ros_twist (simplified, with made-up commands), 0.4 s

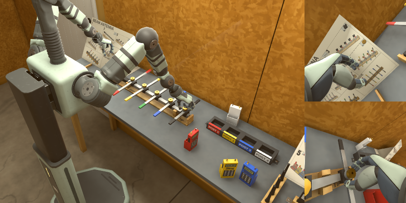R 492 -358 90, -1 1 -100, 60 -80 -1, 36, tips 12 15 105, 20 63 105, 5 63 105, -8 33 55. L 514 279 166, -1 0 -100, -100 -1 1, 37, tips 13 -14 104, 20 -64 106, 5 -64 105, -9 -34 56. Base. Camera -380 -960 1031, 55 53 -65, 68 -73 -2

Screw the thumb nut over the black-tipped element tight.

right_twist: {linear: {x: 0.004, y: -0.002, z: 0.001}, angular: {x: -0.02, y: -0.02, z: 1.84}}
right_gripper: {position: 0.036}
right_thumb: {thumb_x: 0.000, thumb_y: 0.000, thumb_z: 0.000}
right_index: {index_x: 0.000, index_y: 0.000, index_z: 0.000}
right_middle: {middle_x: 0.000, middle_y: 0.000, middle_z: 0.000}
right_ring: {ring_x: 0.000, ring_y: 0.000, ring_z: 0.000}
left_twist: {linear: {x: 0.000, y: -0.001, z: 0.000}, angular: {x: 0.00, y: 0.00, z: 0.00}}
left_gripper: {position: 0.036}
left_thumb: {thumb_x: 0.000, thumb_y: 0.000, thumb_z: 0.000}
left_index: {index_x: 0.000, index_y: 0.000, index_z: 0.000}
left_middle: {middle_x: 0.000, middle_y: 0.000, middle_z: 0.000}
left_ring: {ring_x: 0.000, ring_y: 0.000, ring_z: 0.000}
cmd_vel: {linear: {x: 0.000, y: 0.000}, angular: {z: 0.000}}
